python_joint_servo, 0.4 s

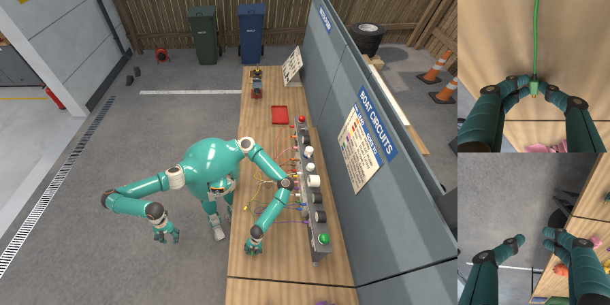R joints 125 109 -81 126 110 -100 -27, 340 -369 1155, 21 -9 -97, 33 94 -2, 28, tips 0 -23 145, 12 22 147, -12 22 147. L joints 92 34 -89 86 83 -60 -59, 507 0 819, 12 -17 -98, 66 75 -5, 12, tips 0 16 146, 12 -14 147, -12 -14 148. Torso joints 467. Base. Camera 772 -190 2197, -58 24 -78, 46 89 -7
right.servo_j([2.183, 1.898, -1.417, 2.191, 1.919, -1.738, -0.467])
right.gripper.move(0.028)
right.move_thumb(0.000, -0.023, 0.145)
right.move_index(0.012, 0.022, 0.147)
right.move_middle(-0.012, 0.022, 0.147)
left.servo_j([1.609, 0.602, -1.549, 1.493, 1.441, -1.046, -1.025])
left.gripper.move(0.012)
left.move_thumb(0.000, 0.016, 0.146)
left.move_index(0.012, -0.014, 0.147)
left.move_middle(-0.012, -0.014, 0.148)
torso.move(0.467)
base.move(0.000, 0.000, 0.000)

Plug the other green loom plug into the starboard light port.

right.servo_j([2.185, 1.897, -1.415, 2.189, 1.920, -1.740, -0.467])
right.move_thumb(0.000, -0.022, 0.146)
right.move_middle(-0.012, 0.023, 0.147)
left.servo_j([1.606, 0.601, -1.553, 1.490, 1.435, -1.042, -1.024])
left.gripper.move(0.000)
left.move_thumb(0.000, -0.014, 0.129)
left.move_index(0.012, 0.008, 0.136)
left.move_middle(-0.012, 0.010, 0.136)
